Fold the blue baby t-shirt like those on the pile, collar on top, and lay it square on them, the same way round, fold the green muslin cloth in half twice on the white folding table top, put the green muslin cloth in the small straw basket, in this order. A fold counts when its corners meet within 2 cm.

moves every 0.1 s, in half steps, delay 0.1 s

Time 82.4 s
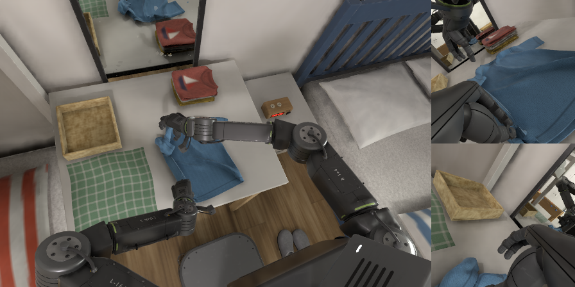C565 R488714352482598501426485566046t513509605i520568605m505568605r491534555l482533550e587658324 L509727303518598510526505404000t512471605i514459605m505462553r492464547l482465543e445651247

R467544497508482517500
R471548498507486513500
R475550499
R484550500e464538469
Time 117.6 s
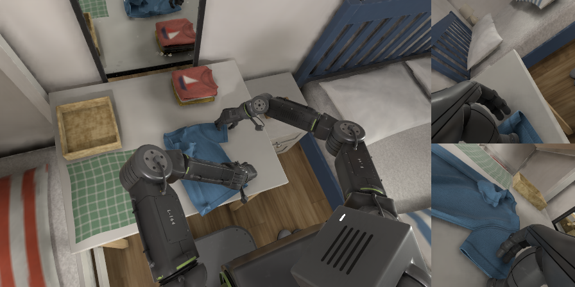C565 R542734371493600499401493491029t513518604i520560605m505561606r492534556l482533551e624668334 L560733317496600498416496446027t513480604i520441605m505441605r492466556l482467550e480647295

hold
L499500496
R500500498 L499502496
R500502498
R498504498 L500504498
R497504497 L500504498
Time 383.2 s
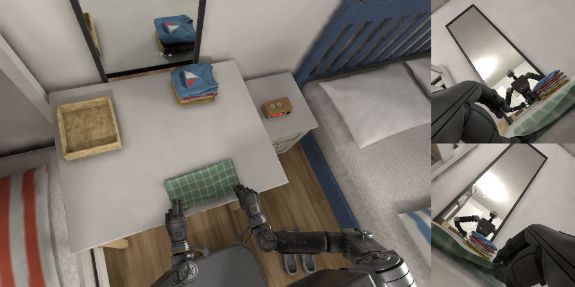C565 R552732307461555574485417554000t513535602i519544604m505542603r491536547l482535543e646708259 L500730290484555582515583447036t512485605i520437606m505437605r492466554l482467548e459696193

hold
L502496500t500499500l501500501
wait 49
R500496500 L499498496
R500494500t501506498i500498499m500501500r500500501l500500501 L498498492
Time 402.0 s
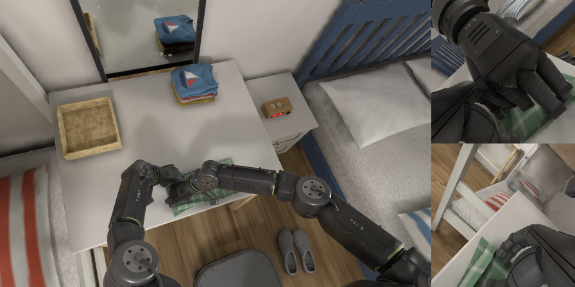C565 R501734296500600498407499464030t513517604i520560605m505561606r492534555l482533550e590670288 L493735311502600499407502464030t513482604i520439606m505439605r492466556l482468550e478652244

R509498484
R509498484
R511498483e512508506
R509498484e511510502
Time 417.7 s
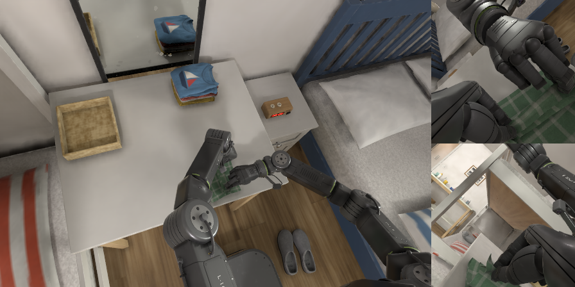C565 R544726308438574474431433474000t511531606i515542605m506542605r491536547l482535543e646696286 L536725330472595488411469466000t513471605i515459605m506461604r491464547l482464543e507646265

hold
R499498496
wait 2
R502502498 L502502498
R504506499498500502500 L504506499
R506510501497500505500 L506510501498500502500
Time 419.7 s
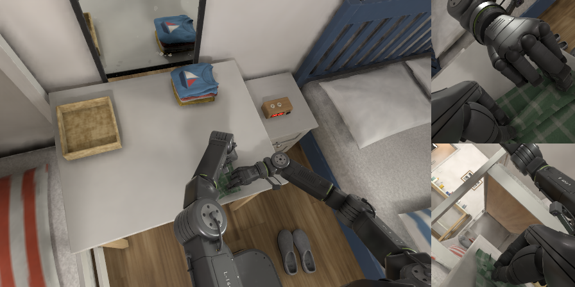C565 R546732309434569472435428475000t511531606i515542605m506542605r491536547l482535543e643699283 L538732331468594486412466466000t513471605i515459605m506461604r491464547l482464543e512652267

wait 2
R500496498t504527489i502488495m498491495 Lt502478491m498506496
Rt503515494i503495498m499499498r500499503l500500501 L500496498t501488495i503505498m499499499r500501502l501501502
R502494498t502498498i505507500m500510500l501499505 Lt500501499i505493501m501487501r500502505l501503503
R502494498t502491499i505516501m499515501r500498507l501498506 L499494496t499508500i504484501m501481502r500502507l501502506
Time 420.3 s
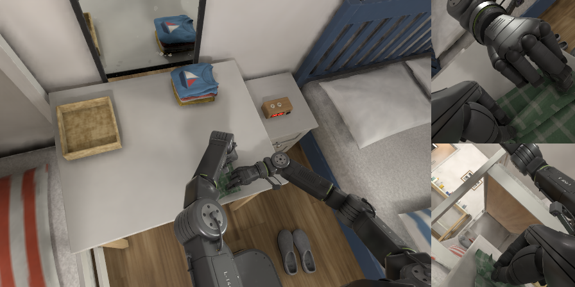C565 R546731309434569472435428475000t511531606i516542605m506543604r491535548l482535544e643699283 L538732331468594486412466466000t514471605i516459605m504460603r492465548l482465544e512652267

R502492498t501488499i503517500m499516501r500499504 Lt499509500i503481500m501483502r500501506
R502492498m499509501l500499503 L499494496m500491501l500500503
R502492500t500496500i500505500r500500502 Li501494499
Ri500501500 Lt500501500r500500501l500500501
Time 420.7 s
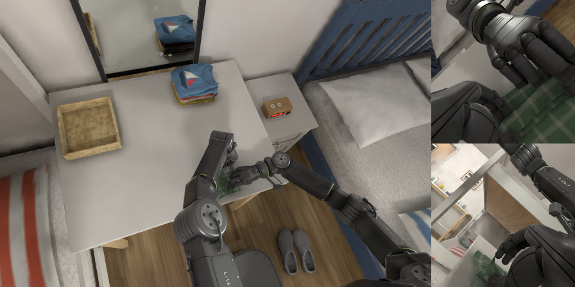C565 R546730309434570472435428475025t513521604i520559605m505558605r491534553l482533549e644699284 L538732331468594486412466466025t513479604i520441605m506442606r492466555l482467549e512651267

R500494498i500499500 L499496496i500501500e498512498
R502494498r500500501
R504494499 L499494496
R508496500
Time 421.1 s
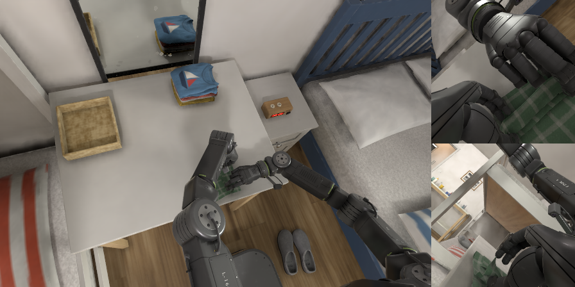C565 R546730309434570472435428475025t513520605i520558605m505558606r491534555l482532550e644699284 L538731331469594486412466466026t513480604i520442605m506442606r492466555l482467550e511652267

R513496503 L502492498
R517496504 L504488499
R520492506502500498500 L504482499500500498500
R522486505503500493500 L502476498501500496500
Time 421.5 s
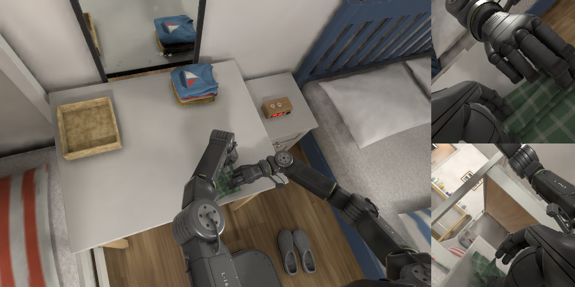C565 R549729310434570472435428475025t513520605i520558605m505558606r491534555l482532550e646698284 L539730331468594486412466466026t513480604i520442605m506442606r492466555l482467550e511651267

R515478505505500485500 L499476496502500491500
R508472500509500477500 L495478495505500487500
R502472498512500473500e521456536 L492482494506500482500
R497476497512500471500 L490484494506500482500
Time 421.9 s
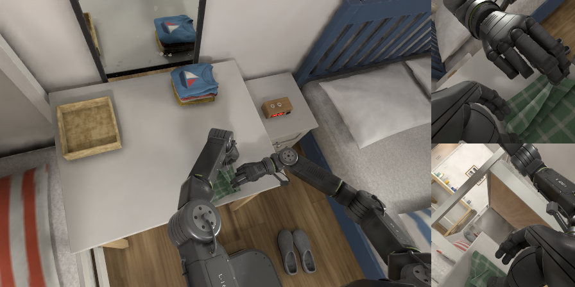C565 R551726311440576475429435473025t513520605i520558605m505558606r491534555l482532550e650695286 L539726331473596488411471466026t513480604i520442605m506441606r492466555l482467550e508649266

R493480495511500469500 L490486494506500482500
R490484494511500469500 L488488494507500484500
R486488493511500469500 L488488492507500484500
R480490492511500469500 L488490492505500487500
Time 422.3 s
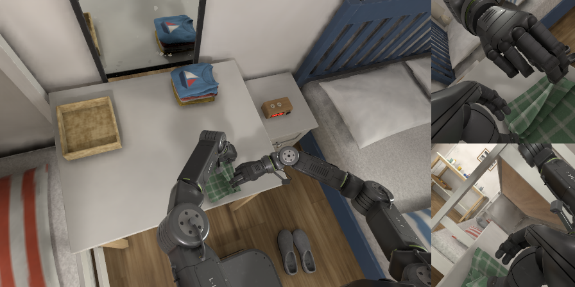C565 R551724311455587481419451469025t513520605i520558605m505558606r491534555l482532550e652688292 L537724331483598492408481465026t513480604i520442605m506441606r492466555l482467550e502649263

R473490490511500469500 L488490492505500487500
R471490488512500471500 L486492493504500489500
R471492488510498473500 L486494493504500489500
R473496488509498477500 L488496492502500491500
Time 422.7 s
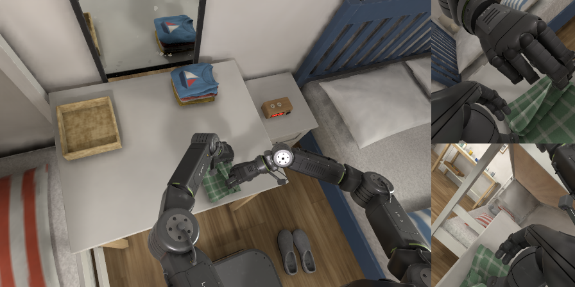C565 R547723310471595487411468466025t513520605i520558605m505558606r491534555l482532550e648681297 L535723330490599495407489465026t513480604i520442605m506441606r492466555l482467550e498650260

R479496490506500482500
R484498491506500488500 L495498495501500496500
hold
R497498497
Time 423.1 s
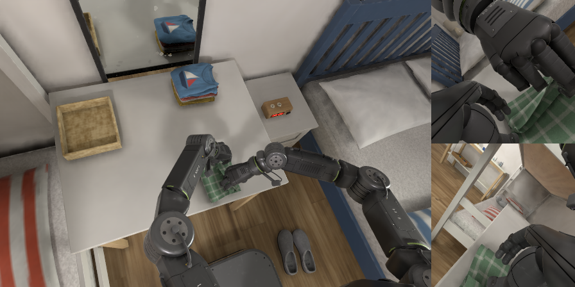C565 R543722308481598490409479465025t513520605i520558605m505558606r491534555l482532550e643677300 L534723330494600495407493465026t513480604i520442605m506441606r492466555l482467550e495651259

hold
hold
R497500497502500498500 L497500495
R493500495503500493500 L494500493502500498500
R488502492504500489500 L490502492503500495500
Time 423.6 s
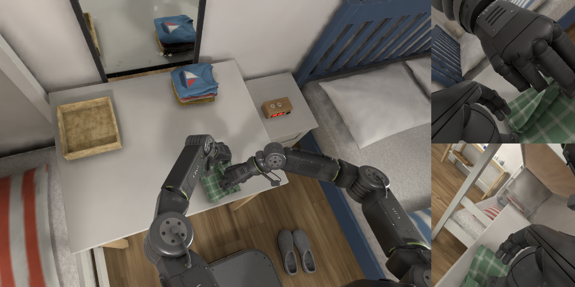C565 R543722308482598491409480464025t513520605i520558605m505558605r491534555l482532550e642677300 L534723329494600496407493465026t513480604i520442605m506441606r492466555l482467550e495651259

R484504491505502487500 L486504491503500493500
R479508490506502482500 L481508490504498491500
R477512489508500480500 L479512488504498491500
R477518489509500477500e449480510 L477518487506498488500
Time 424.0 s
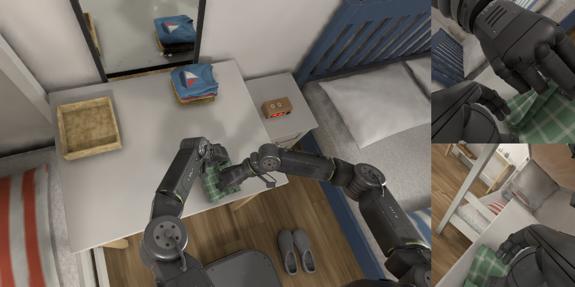C565 R541724307490599494407489465025t513520605i520558605m505558606r491534555l482532550e638675301 L531724328498600497407498464026t513480604i520442605m506441606r492466555l482467550e493653257

R477522489509500477500 L478522486506500488500
R479526490509500477500 L481526488506500488500
R484528491510500479500 L485528489504500489500
R490528494507500486500 L490528492
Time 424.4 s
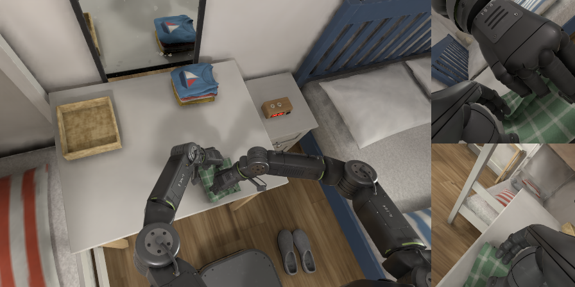C565 R537728306503600499407503464025t513520605i520558605m505558606r491534555l482532550e629672303 L528728327505600500407505464026t513480604i520442605m506441606r492466555l482467550e489657253

R495526495504500491500 L497524495501500496500
R499520496 L501520496
R502514498 L503514497
R502508500 L503508497
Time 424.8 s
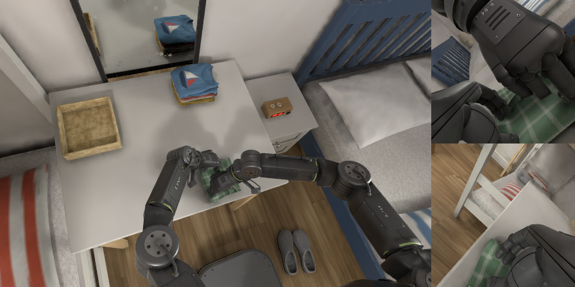C565 R536732305509600501407509464025t513520605i520558605m505558606r491534555l482532550e625673302 L527732326508600501407508464026t513480604i520442605m506441606r492466555l482467550e489661252

hold
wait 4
L502498500
hold
R504498499
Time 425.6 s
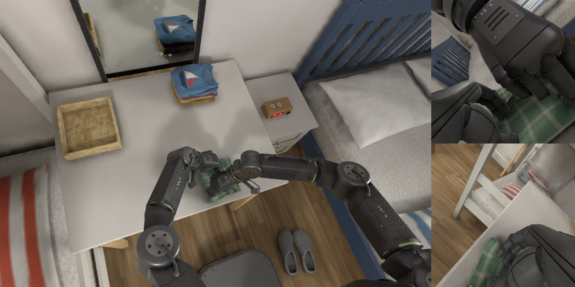C565 R536733306509600501407509464025t513520605i520558605m505558606r491534555l482532550e624673302 L527733326508600501407508464026t513480604i520442605m506441606r492466555l482467550e490662252

hold
hold
hold
hold
R502500498 L502500498
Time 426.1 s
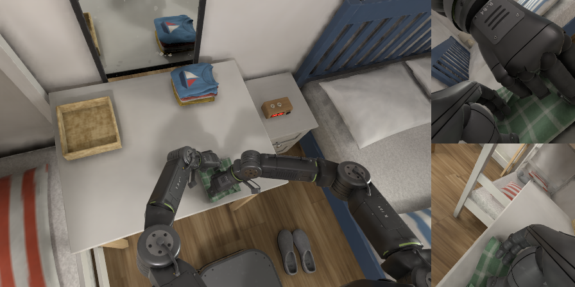C565 R536733306509600501407509464025t513520605i520558605m505558606r491534555l482532550e625673302 L527733326508600501407508464026t513480604i520442605m506441606r492466555l482467550e490662253

R502504498 L502502498
L503504497
R502506498 L503504497
R502504498 L502504498
R502506498 L502502498
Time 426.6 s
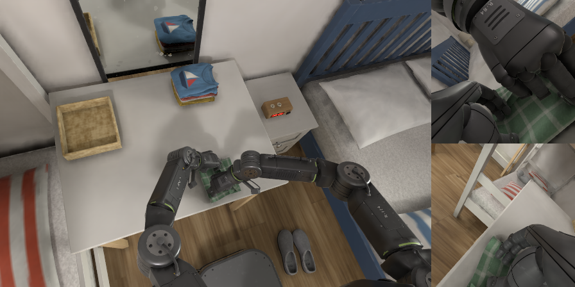C565 R536734306509600501407509464025t513520605i520558605m505558605r491534555l482532550e625674301 L527734326508600501407508464026t513480604i520442605m506441606r492466555l482467550e490662253

R502506500
R502506500
L502502500t500499500
hold
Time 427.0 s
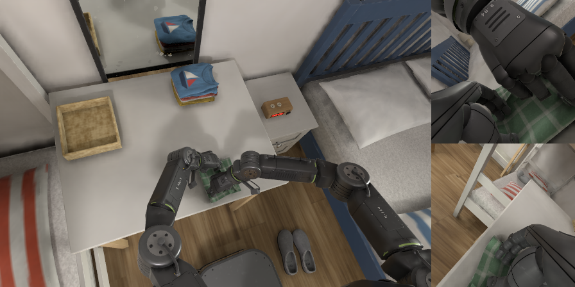C565 R536734306508600501407508464025t513520605i520558605m505558605r491534555l482532550e624674301 L527734326508600501407507464026t512480604i520442605m506441606r492466555l482467550e490663253

hold
L502502498
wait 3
R504504499500500500500t500495500i499507501m500507501 L504502499t501506500i500495500m500495500
R508502500t500489500i499514500m500514500 L506502501t501513500i500489500m500489500
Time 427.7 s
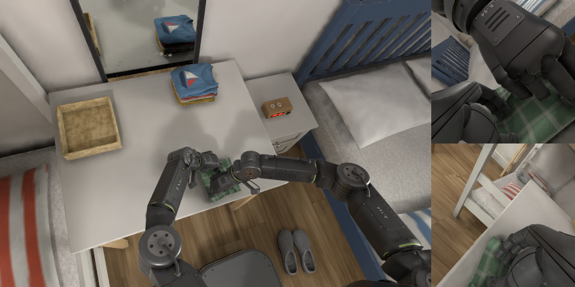C565 R536734306508600501407508464025t513520605i520558605m505558605r491534555l482532550e624674301 L527734326507600501407507464025t512479604i520441605m506441606r492466555l482467550e491663253

R511504502500500502500t500484500i499522500m500522500 L509502502t501521500i500484500m500484500
R511504502t500482499i499528497m500528498 L509502502500500502500t501528499i500482500m500482500
R508504500498500502500t500482499i499530494m500530496 L508502500t501533495i500482500m500482500
R508504500t500483498i499525493m500529494 L506504501498500502500t501531491i500486499m499484499
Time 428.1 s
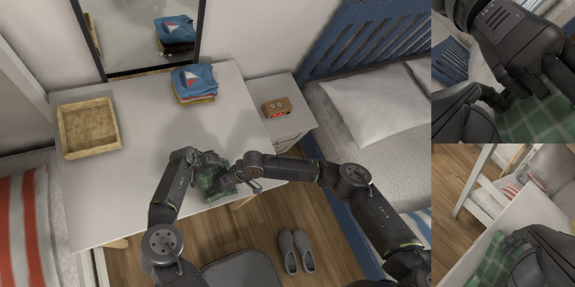C565 R538734306507600501407507464065t513503605i519581605m505581604r491534555l482532550e626674301 L529734327507600501407507464064t513500605i520423606m506424606r492466555l482467550e491663253

R506502501i500510497m500522495 L506502501t501520492i500492499m499486499
R508500500500500500500i501496502m500512497 L508500500t501509495
R510498500i502491505m500496503 L510500500500500502500t500497501
R511500502500500502500i501493504m500486506 L510500500t499489506
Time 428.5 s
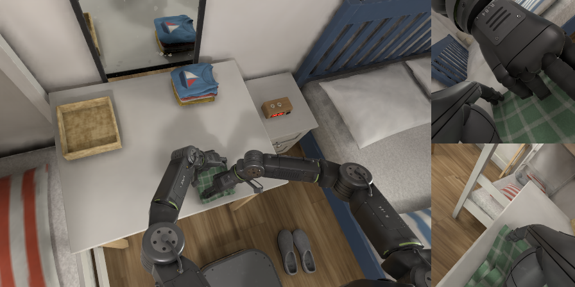C565 R539735307506600500407506464081t513489603i519595601m505606599r491534555l482532550e628675301 L530735327506600500407506464081t514525597i520412605m505408605r492466555l482467550e492663254

R511502502m500485505 L510502500t499487506
R511506502498500502500i500496501m500488503 L511504502m500501500
R511506502m500489503 L511506502t499494503
R511506502m500489503 L511506502m500502500
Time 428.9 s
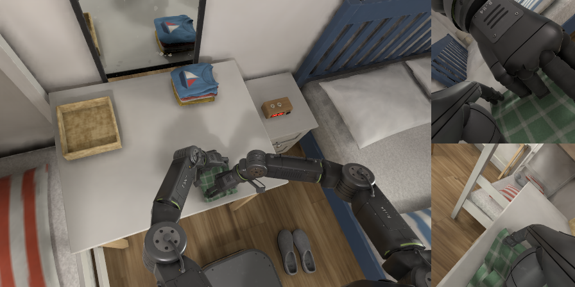C565 R540735307504600500407504464081t513489603i519588605m505595603r491534555l482532550e629675301 L531735327505600501407505464081t513515601i520411604m505407605r492466555l482467550e493663255

R511506504i501501500m500490503 L511504502t499493503
R511506504500500498500i501503499m500490502 Lt500492503m501502500
R511506504i501504499 L509504502t500491503
R513506503500500498500m500490502 L511504502t500491503m501502500
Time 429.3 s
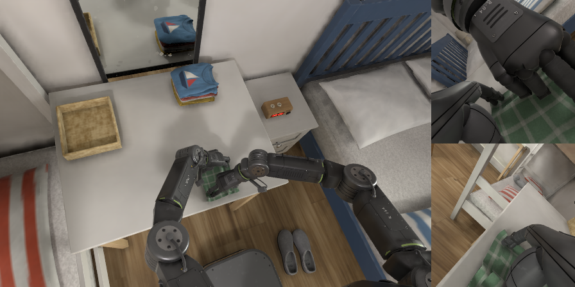C565 R541735307503600500407503464081t513489603i520587605m505591605r491534555l482532550e631676301 L532735328505600500407505464081t513514602i520411605m505409605r492466555l482467550e494663256

R513506503 L511504502t500491503
R513506503 L510504500500500500500t500491503
R511506502500500498500 L510502500t500490503m500501501
R511506502m500493502 L511502502
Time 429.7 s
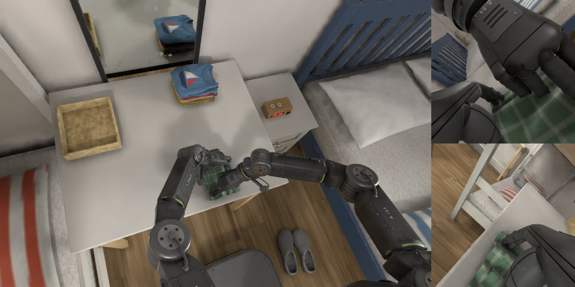C565 R542735308503600499407502464081t513489603i520589604m505589605r491534555l482532550e632676301 L534735329504600500407504464081t513512603i520411605m506411605r492466555l482467550e495663256

R511506502 L511504502
R511504502 L508504500m499500501
R509504502502500498500 L506504499
Rm500494501 Lm499499500
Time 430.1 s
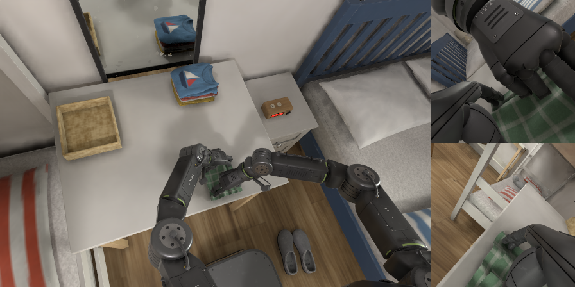C565 R544734308502600499407502464081t513489603i520589604m505589606r491534555l482532550e634676301 L535735329504600500407504464081t513509604i520411604m505411606r492466555l482467550e496662257

hold
Lt500495501
Rm500496501
Lt500496501
Rm500497501
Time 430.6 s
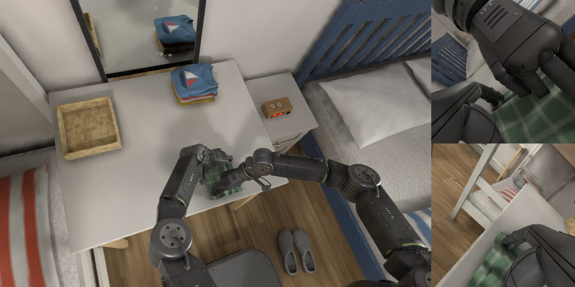C565 R544734308502600499407502464081t513489603i520589604m505588606r491534555l482532550e634676301 L535735329504600500407504464081t513509604i520411604m505410605r492466555l482467550e496662257

hold
Rm500497501 Lm501500500
Rm500498501 Lt500496501
hold
Lt500497501
Rm500498500
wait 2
Rm500499500
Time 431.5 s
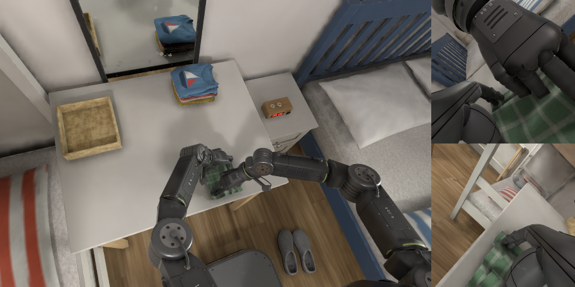C565 R544735309502600499407502464081t513489603i520589604m506589605r491534555l482532550e634676301 L535735329504600500407504464081t513510604i520411604m506410605r492466555l482467550e496662257

Lt500497501m500501500
Rm499499501
Lt500498501
hold
Lm499500500
hold
hold
Rm500499501
Lt500498501
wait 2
Lm500501500
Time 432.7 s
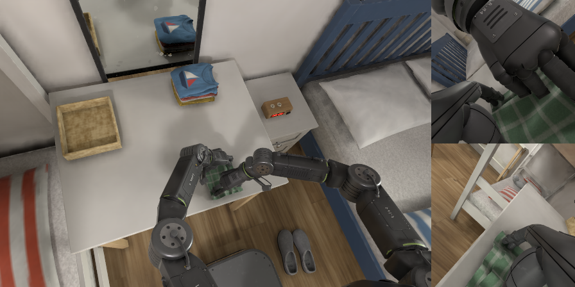C565 R544734309502600499407502464081t513489603i520589604m505589606r491534555l482532550e634676301 L535735329504600500407504464081t513510603i520411604m505410605r492466555l482467550e496662257

hold
Lt500499501m501500500
Rm499500500
hold
L500502498
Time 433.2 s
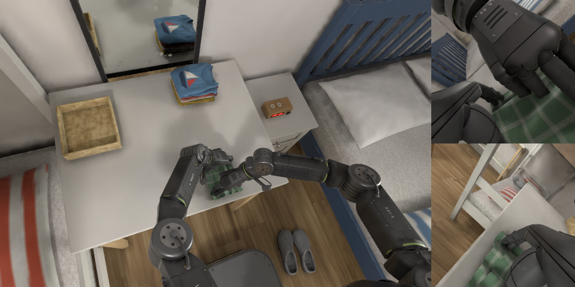C565 R544734309502600499407502464081t513489603i520589604m505589605r491534555l482532550e634676301 L535735329504600500407504464081t513510603i520411605m505410605r492466555l482467550e496662257

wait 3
Lt500499500
Lt500499500
Lt500500499
Rm500500501
R500500498 L500498498
R500496498 L500494498t500501500m499500501
R500490498 L500488498t500503499
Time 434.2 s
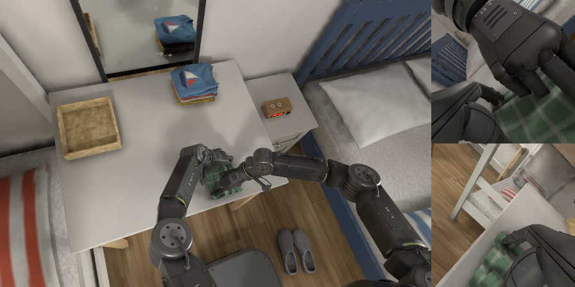C565 R544734309502600499407502464081t513489603i520589604m505589605r491534555l482532550e634676301 L535735329505600500407504464081t513510602i520411604m506410605r492466555l482467550e496662257

R502484498 L499480496t500503500m499500500
R502474498 L501472496t500501501
R502468498500500500500m500500499 L501468496t500499502
R502466498 L502466498m501500500
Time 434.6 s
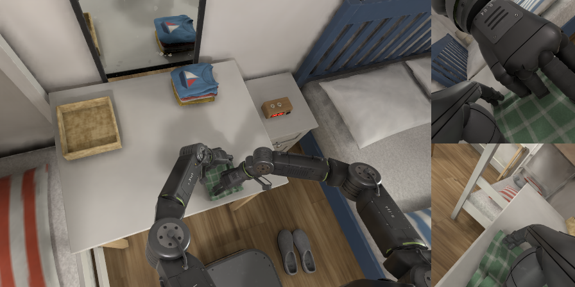C565 R544732309503600500407503464081t513489603i520589604m505590606r491534555l482532550e635675302 L535732329505600500407505464081t513512602i520411605m505410605r492466555l482467550e495661256

R503466497498500502500 L500466498
R503466497497500505500 L498466500500502498500
R505466497497500507500 L496466501
R505470497497500507500 L498470500
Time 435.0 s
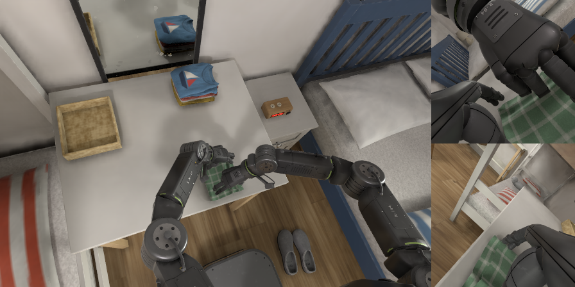C565 R544727309502600499407501464081t513489603i520589604m505590605r491534555l482532550e636673303 L535727329505600500407505464081t513511603i520411605m506410605r492466555l482467550e493657256

R507474496497500507500 L498472500
R505480497497500505500 L498478500500500498500
R505486497497500505500 L498484500
hold
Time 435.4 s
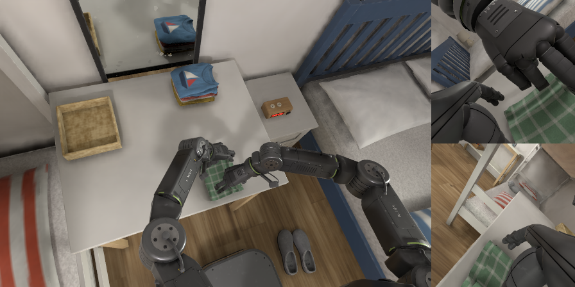C565 R545723308498600498407498464081t513489603i520589604m505590605r491534555l482532550e639672303 L534723330506600500407505464081t513511603i520411605m506410605r492466555l482467550e492655256

R502496498
hold
hold
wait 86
R500498500t500506501i500496501m500498500 L495492495502498500500t500497502i499503501m500502500
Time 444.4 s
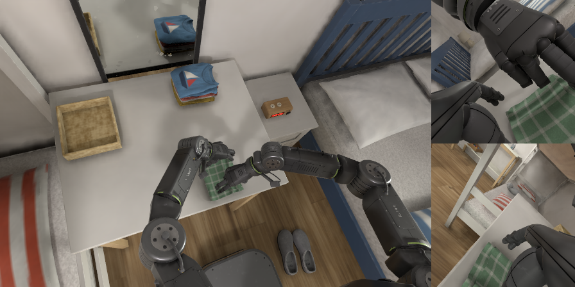C565 R545721308497600496407496464081t513489603i520589604m505590605r491534555l482532550e639672303 L534721330506600500407506464081t513511603i520411604m506410605r492466555l482467550e492655256

Rt500510501i500490501m500492500 L488488491502494498500t500491502i499509501m500507500
R498498500t500510501i500486501m500487500 L478480486503488495500t500487501i500513501m500512500
R497498503t500508501m500487500 L467476483505482493500t500489500i500511500m500512500
R493498506500498500500t500507500i500496500m500495500 L458470477504476491500t500499500i500498500m500501500
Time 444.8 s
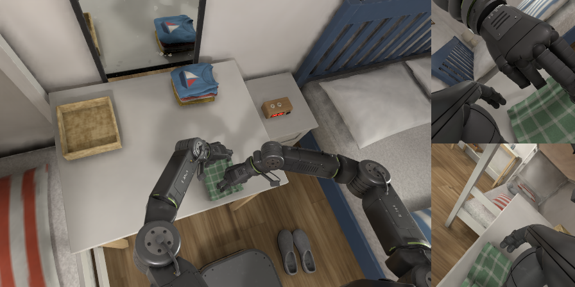C565 R545721308497600496407496464071t513498604i520579606m505582605r491534555l482532550e639672303 L533720329507600501408507462071t513502605i520420606m506417605r492466555l482467550e489654254

R489498507t500503500 L451468472506472488500t500491500i500503500m500505500r500500499l500500499
R488500509502498498500t500508500i499497500m500498500 L448468469505470487500t500499500i500499500m499500500r500500501l500501500
R486502511503500497500t500501500i500499500m500498500 L447472467507470484500t500490500i500504500m500505500r500500499l500500499
R486504511t500509500i500497500m500496500 L451478464506470482500t500485499i500506500m500508499r500500498l500500498
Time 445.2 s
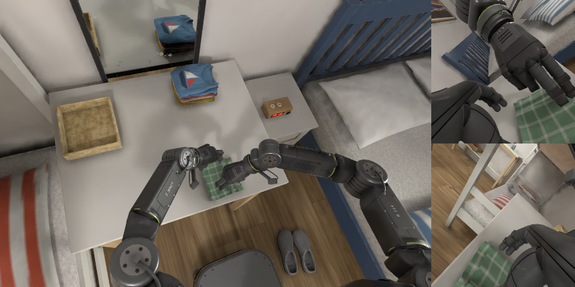C565 R543721310497600496407496463057t513505604i520574606m505576605r491534555l482532550e637672303 L524714325514599507417515447058t513494605i520424606m505423605r492466555l482467550e479651245

R484504512503500497500t500498500i500501500m500499500 L455482463506470480500t500502500i500502500m500502500r500499500l500500501
R483506514503500497500 L459484464506470480500r500500501
R483506514503500497500i500501500 L461484464506472480500i500498499
R485508514503500497500 L463486463506472480500
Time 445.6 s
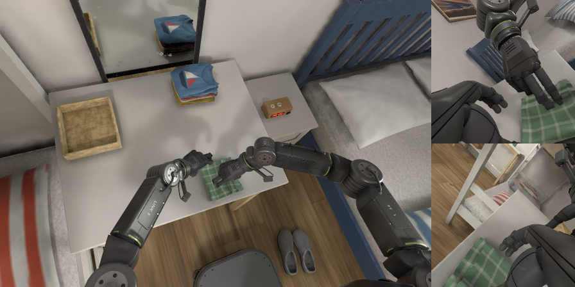C565 R540722313499600498407499463056t513505604i520574606m505574605r491534555l482532550e633671303 L516711319523596514429526434054t513493605i520427606m505426605r492466555l482467550e471650234

R487508513 L465488463506472480500
R488508511 L466492460506470480500
R490508510 L469494462508470480500
R492510508 L470496460508470482500
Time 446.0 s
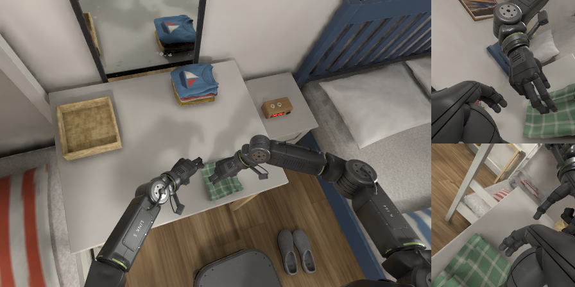C565 R538724315500600499407500463057t513504604i520574606m505574605r491534555l482532550e628672303 L510709313530593522445536424057t513496605i520426605m505426605r492466556l482467550e465651222

R494512508 L474496459510472481500
R495514507 L476498458513472483500
R495516505 L480498457513470485500
R495516505 L482500455515470486500
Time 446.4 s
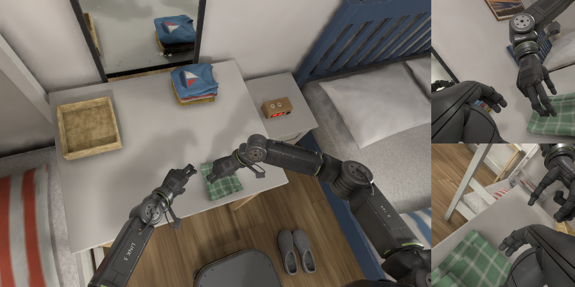C565 R536726317500600499407500463057t513504604i520574606m505574605r491534555l482532550e626673302 L506709307535588533463546419057t513496605i520426605m505426605r492466556l482467550e462654209

R497518505 L484498455516470488500
R498516502 L486500458516474490500
R500514502 L490498463513478493500
R500510500 L494500473511484493500
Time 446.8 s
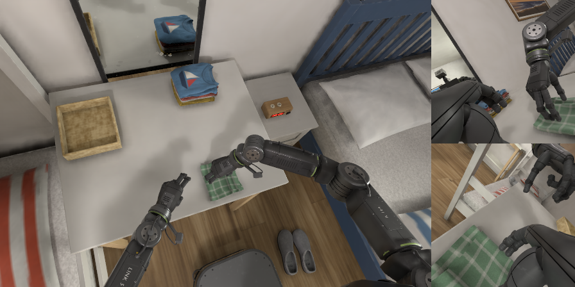C565 R535729317500600499407500463057t513504604i520574606m505574605r491534555l482532550e624674301 L503709300534582546480555419057t513496605i520426605m505426605r492466556l482467550e462660196

R502508500 L498500480507488496500
R502504500 L499500488505492497500
hold
hold
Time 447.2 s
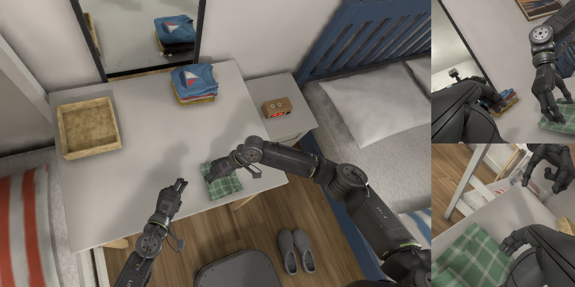C565 R535731318500600499407500463057t513504604i520574606m505574605r491534555l482532550e623675301 L502709297533579552487558420057t513496605i520426605m505426605r492466556l482467550e463665189

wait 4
R502500500
R502502500502502500500
R502506500
R504508499
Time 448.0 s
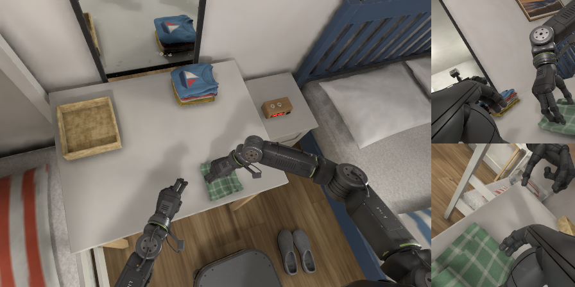C565 R535731318500600500407500464057t513504604i520574606m505574605r491534555l482532550e623675301 L502709297533579553487559420057t513496605i520426605m505426605r492466556l482467550e464666188

R504510499e496498501
R504510499
R502508500
hold
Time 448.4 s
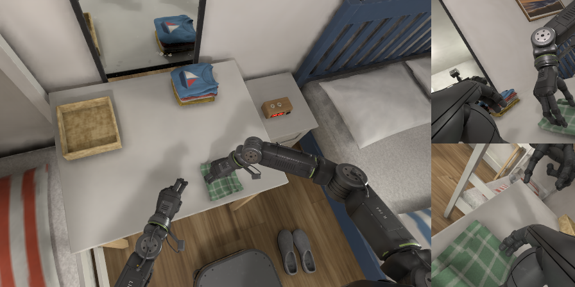C565 R535733318501600500407501464057t513504604i520574606m505574605r491534555l482532550e623675301 L502709297533579553487559420057t513496605i520426605m505426605r492466556l482467550e464666188

R502502498
hold
hold
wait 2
R502500500
